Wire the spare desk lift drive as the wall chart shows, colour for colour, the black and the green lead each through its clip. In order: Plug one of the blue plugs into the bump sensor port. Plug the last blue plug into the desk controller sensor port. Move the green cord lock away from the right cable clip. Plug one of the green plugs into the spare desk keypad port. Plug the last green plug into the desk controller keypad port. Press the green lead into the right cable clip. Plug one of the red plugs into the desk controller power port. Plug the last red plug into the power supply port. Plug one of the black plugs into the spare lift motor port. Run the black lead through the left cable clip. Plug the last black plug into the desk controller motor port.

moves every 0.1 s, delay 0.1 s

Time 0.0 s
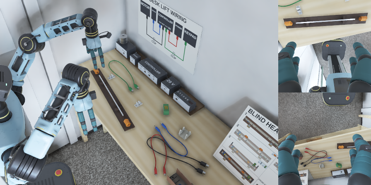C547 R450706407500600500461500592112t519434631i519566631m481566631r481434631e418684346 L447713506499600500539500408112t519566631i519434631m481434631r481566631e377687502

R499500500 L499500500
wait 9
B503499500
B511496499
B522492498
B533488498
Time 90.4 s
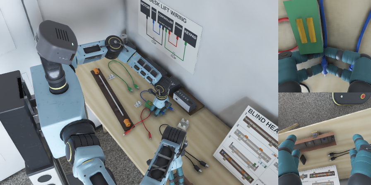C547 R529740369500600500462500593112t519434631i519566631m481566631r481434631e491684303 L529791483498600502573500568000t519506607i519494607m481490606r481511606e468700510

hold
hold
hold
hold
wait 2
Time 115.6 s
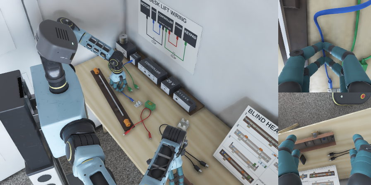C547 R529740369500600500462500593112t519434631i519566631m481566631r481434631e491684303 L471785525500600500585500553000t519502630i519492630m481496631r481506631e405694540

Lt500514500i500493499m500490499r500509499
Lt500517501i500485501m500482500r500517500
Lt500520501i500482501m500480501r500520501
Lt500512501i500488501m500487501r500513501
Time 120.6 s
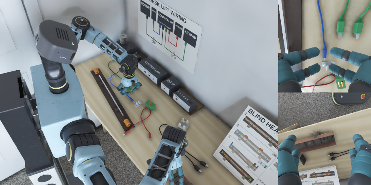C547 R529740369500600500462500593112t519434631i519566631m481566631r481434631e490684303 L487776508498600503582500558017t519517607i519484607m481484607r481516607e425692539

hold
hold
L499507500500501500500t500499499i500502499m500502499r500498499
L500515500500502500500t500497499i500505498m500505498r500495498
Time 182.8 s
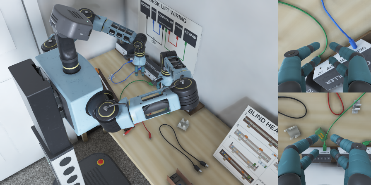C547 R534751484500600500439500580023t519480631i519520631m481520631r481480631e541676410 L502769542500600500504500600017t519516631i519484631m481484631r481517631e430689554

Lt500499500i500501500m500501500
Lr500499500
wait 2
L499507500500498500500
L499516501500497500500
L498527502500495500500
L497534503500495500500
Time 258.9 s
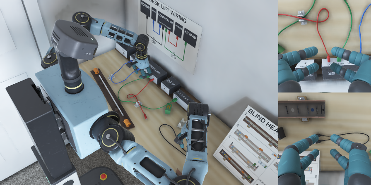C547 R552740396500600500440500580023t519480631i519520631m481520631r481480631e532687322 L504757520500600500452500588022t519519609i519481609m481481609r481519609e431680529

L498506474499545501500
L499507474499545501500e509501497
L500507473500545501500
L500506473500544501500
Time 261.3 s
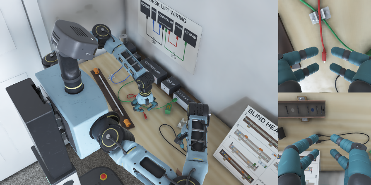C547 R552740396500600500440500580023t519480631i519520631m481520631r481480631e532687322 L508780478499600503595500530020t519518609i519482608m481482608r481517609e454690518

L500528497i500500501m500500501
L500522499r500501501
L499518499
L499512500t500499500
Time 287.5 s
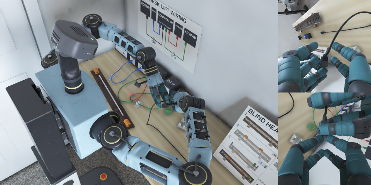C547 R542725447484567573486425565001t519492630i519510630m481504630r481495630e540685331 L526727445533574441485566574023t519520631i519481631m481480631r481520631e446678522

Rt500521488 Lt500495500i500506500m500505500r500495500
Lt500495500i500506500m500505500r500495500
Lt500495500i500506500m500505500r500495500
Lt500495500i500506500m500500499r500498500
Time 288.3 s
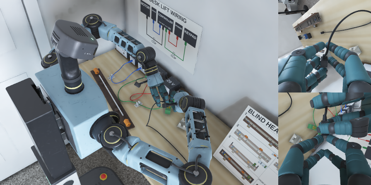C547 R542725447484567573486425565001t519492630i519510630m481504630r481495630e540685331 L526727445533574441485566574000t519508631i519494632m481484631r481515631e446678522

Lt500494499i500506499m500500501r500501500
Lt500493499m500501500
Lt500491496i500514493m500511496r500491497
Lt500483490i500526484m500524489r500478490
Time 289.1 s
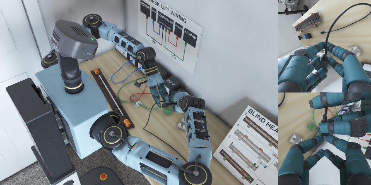C547 R542725447484567573486425565001t519492630i519510630m481504630r481495630e540685331 L526727445533574441485566574000t519504631i519495633m481486631r481512630e446678522

hold
Rt500511495i500481490m500482490r500517490
Rt500499500i500499500m500501500r500501500
Rt500498500i500502500m500502500r500498500
Rt500496500i500504500m500504500r500496500
Rt500493500i500507500m500510500r500491500
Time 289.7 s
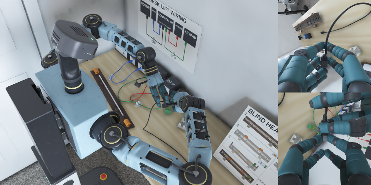C547 R542725447484567573486425565005t519490630i519511631m481506631r481493630e540685331 L526727445533574441485566574000t519504631i519495633m481486631r481512630e446678522

Rt500492500i500509500m500510500r500491500
Rt500495501i500505501r500493501
Ri500501501r500496501
R499498499m500502501
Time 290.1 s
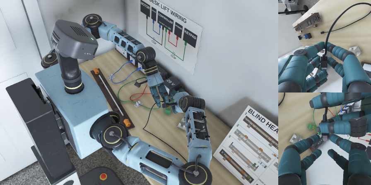C547 R542725447484567573486425565019t519483630i519518631m481514631r481485630e540685331 L526727445533574441485566574000t519504631i519495633m481486631r481512630e446678522

R501496497i500499500
R502494494r500499500
R503492493m500501500
R504490491
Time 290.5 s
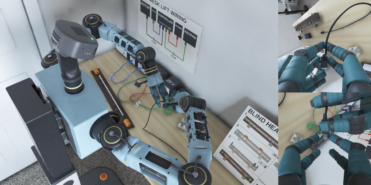C547 R543725446484567573486425565020t519482631i519518631m481517631r481483631e539685331 L526727445533574441485566574000t519504631i519495633m481486631r481512630e446678522

R505488489
R506486486
R506484483499500500500
R506485480497498499500 L496499506501499500500
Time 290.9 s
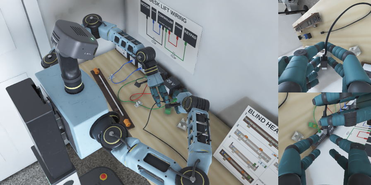C547 R544721443484567573486425565020t519482631i519518631m481518631r481482631e537686328 L526727445533574441485566574000t519504631i519495633m481486631r481512630e446678522

R505489476493496498500 L490498515504498501500
R502496475489494497500 L482497529507495502500
R499504476486492496500 L473495542511493503500
R496511478483491496500 L468494551513491504500
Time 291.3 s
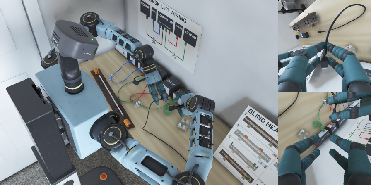C547 R547718435483572568482430570020t519482631i519518631m481518631r481482631e535686325 L524726450534577446482562576000t519504631i519495633m481486631r481512630e443677523

R495516480482491495500 L465493556515491505500
R494517480481490494500 L464494558516491506500
R494518480481490493500 L463494559516490507500
R494518480482490493500 L463494559516490507500e458488505
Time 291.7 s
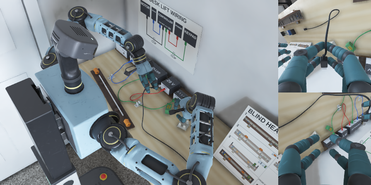C547 R545723428481584552471445579020t519482631i519518631m481518631r481482631e536685326 L513725468535585461472549582000t519504631i519495633m481486631r481512630e430672527

R494518480482490493500 L463494559516490507500e459490503
R494518481482490492500 L464494559516490507500
R494518481483491492500 L464494558515490508500
R494518481483491491500 L464494559515489509500
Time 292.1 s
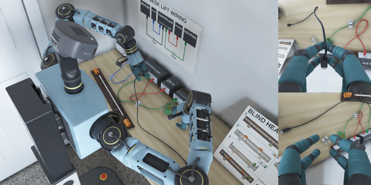C547 R544729422484593533459463583020t519482631i519518631m481518631r481482631e537684328 L502723486532592479460533585000t519504631i519495633m481486631r481512630e416669529

R494518480483490491500 L464494559515489509500
R494518480483490490500e506494509 L464495559516489509500
R493519480483490490500e506493509 L464494559516489509500
R494517481485491490500 L467495555514490509500
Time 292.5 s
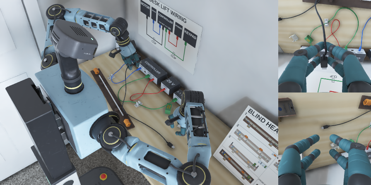C547 R543734416490598517449480584020t519482631i519518631m481518631r481482631e539684331 L493722503527596495449519584000t519504631i519495633m481486631r481512630e405670529

R494514484487492491500 L471495547512491508500
R496510488491494493500 L479497534509494506500
L487498520506496504500
hold
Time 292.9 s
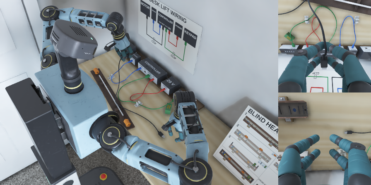C547 R541739411499600502441498580020t519482631i519518631m481518631r481482631e540682333 L483721518519598509441504580000t519504631i519495633m481486631r481512630e398672529

hold
hold
hold
hold
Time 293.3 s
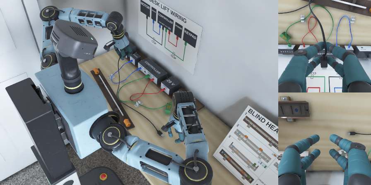C547 R541740410500600500439500580020t519482631i519518631m481518631r481482631e541682333 L482721521517598512439500579000t519504631i519495633m481486631r481512630e398672529

hold
hold
hold
hold
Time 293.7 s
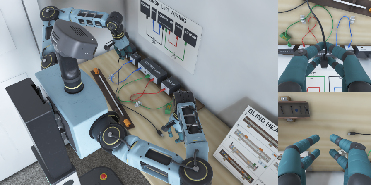C547 R541740410500600500439500580020t519482631i519518631m481518631r481482631e541682333 L482721521517598513439500579000t519504631i519495633m481486631r481512630e398672529

hold
hold
hold
hold
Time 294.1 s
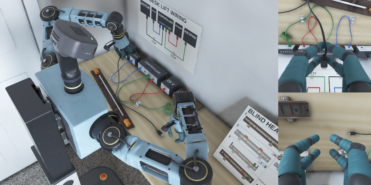C547 R541740410500600500439500580020t519482631i519518631m481518631r481482631e541682333 L482721521517598513439500579000t519504631i519495633m481486631r481512630e398672529

hold
hold
hold
hold
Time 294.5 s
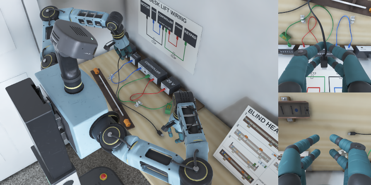C547 R541740410500600500439500580020t519482631i519518631m481518631r481482631e541682333 L482721521517598513439500579000t519504631i519495633m481486631r481512630e398672529

hold
hold
hold
hold
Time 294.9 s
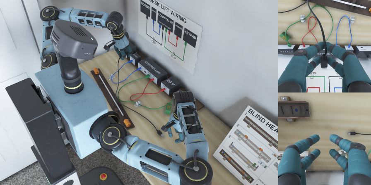C547 R541740410500600500439500580020t519482631i519518631m481518631r481482631e541682333 L482721521517598513439500579000t519504631i519495633m481486631r481512630e398672529

hold
hold
hold
hold
hold
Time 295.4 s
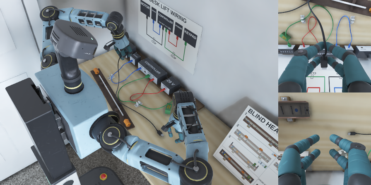C547 R541740410500600500439500580020t519482631i519518631m481518631r481482631e541682333 L482721521517598513439500579000t519504631i519495633m481486631r481512630e398672529

hold
hold
hold
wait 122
L489499504
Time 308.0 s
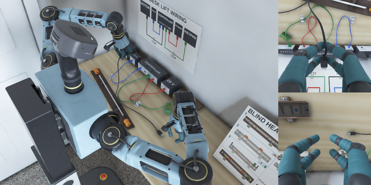C547 R541740410500600500439500580020t519482631i519518631m481518631r481482631e541682333 L482721521517598513439500579000t519504631i519495633m481486631r481512630e398672529

L477499509500501500500
L461499516
L449500522501501500500
L443502527501501500500
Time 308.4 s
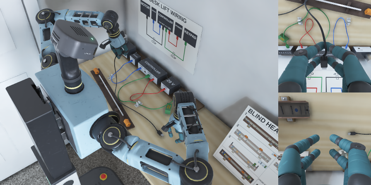C547 R541740410500600500439500580020t519482631i519518631m481518631r481482631e541682333 L477720523517598513440500580000t519504631i519495633m481486631r481512630e392675528

L442506531501502500500
L448511536
L456518541
L467524546
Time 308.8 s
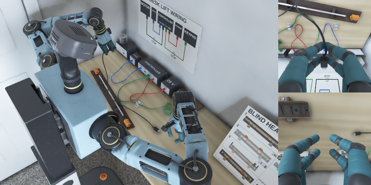C547 R541740410500600500439500580020t519482631i519518631m481518631r481482631e541682333 L458722534519597513441501581000t519504631i519495633m481486631r481512630e376687522

L478530549e489515491
L486533550e498508497
L492536551
L495536551
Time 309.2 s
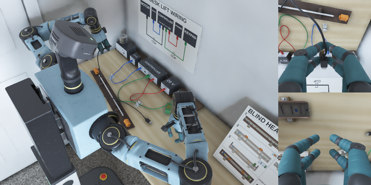C547 R541740410500600500439500580020t519482631i519518631m481518631r481482631e541683333 L451731549518598512442501581000t519504631i519495633m481486631r481512630e371693519

L496537551
L498537549
L500538548
L503539544
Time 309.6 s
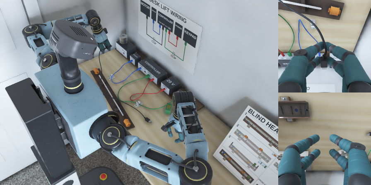C547 R541740410500600500439500580020t519482631i519518631m481518631r481482631e541682333 L451742563517598512442501581000t519504631i519495633m481486631r481512630e373692521

L505540541
L508541537
L510542533
L513542530e537499515
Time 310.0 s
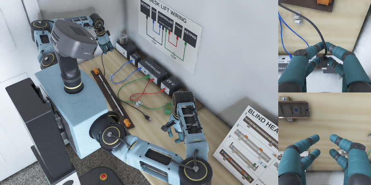C547 R541740410500600500439500580020t519482631i519518631m481518631r481482631e541682333 L452756577517598512442501581000t519504631i519495633m481486631r481512630e381688525

L515542527e539504514
L516541524
L516541522
L514537517
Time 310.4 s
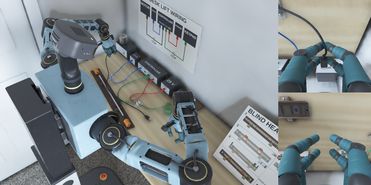C547 R541740410500600500439500580020t519482631i519518631m481518631r481482631e541683333 L456768585517598512441500581000t519504631i519495633m481486631r481512630e393688530

L511532512
L508522507
hold
hold
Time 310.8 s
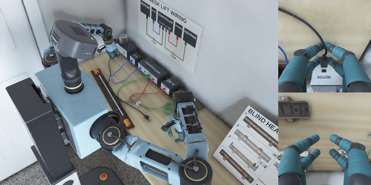C547 R541740410500600500439500580020t519482631i519518631m481518631r481482631e541683333 L460779590517598512441500581000t519504631i519495633m481486631r481512630e403692532

hold
hold
hold
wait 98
L504499502500501501500
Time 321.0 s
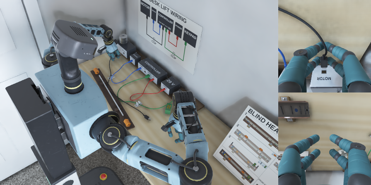C547 R541740410500600500439500580020t519482631i519518631m481518631r481482631e541683333 L461780590517598513441500581000t519504631i519495633m481486631r481512630e404693532

L509500505
L512500507
L512500507500500501500
L510499506
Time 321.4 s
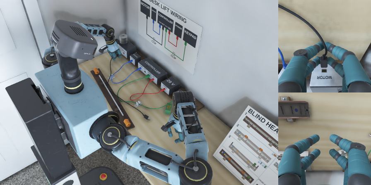C547 R541740410500600500439500580020t519482631i519518631m481518631r481482631e541683333 L462780592517598512442500581000t519504631i519495633m481486631r481512630e408694532

L507499505
L506499504500500500500
L505499503
L505499503
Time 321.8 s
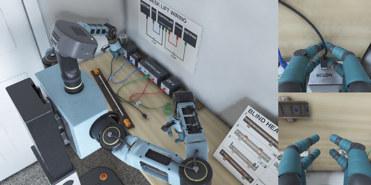C547 R541740410500600500439500580020t519482631i519518631m481518631r481482631e541683333 L465780594516598512442499581000t519504631i519495633m481486631r481512630e412695532

L505499503
hold
L504499502
hold
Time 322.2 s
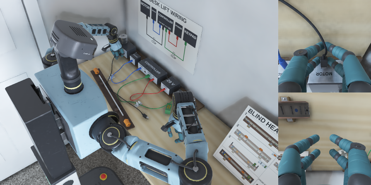C547 R541740410500600500439500580020t519482631i519518631m481518631r481482631e541683333 L467780595516598512442500581000t519504631i519495633m481486631r481511630e415696532

hold
hold
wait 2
L503499501
L505498503
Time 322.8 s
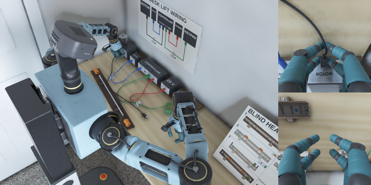C547 R541740410500600500439500580020t519482631i519518631m481518631r481482631e541683333 L467780595516598512442499581000t519504631i519495633m481486631r481511630e416696532

L507498504
L508498505
hold
hold
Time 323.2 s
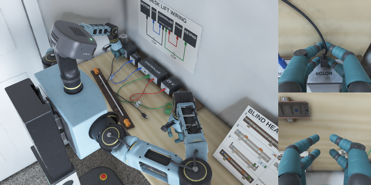C547 R541740410500600500439500580020t519482631i519518631m481518631r481482631e541682333 L467780595516598512442500582000t519504631i519495633m481486631r481511630e418697532

L504499502
hold
hold
hold
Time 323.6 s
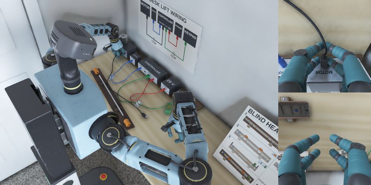C547 R541740410500600500439500580020t519482631i519518631m481518631r481482631e541682333 L468780596516598512442499582000t519504631i519495633m481486631r481511630e419698532

L502499501
L501499500t500476484i500538470
Lt500484490i500528480m500527485r500476487
Lt500502498i500505494m500509496r500494497
Lt500514500i500487498m500496500r500507501
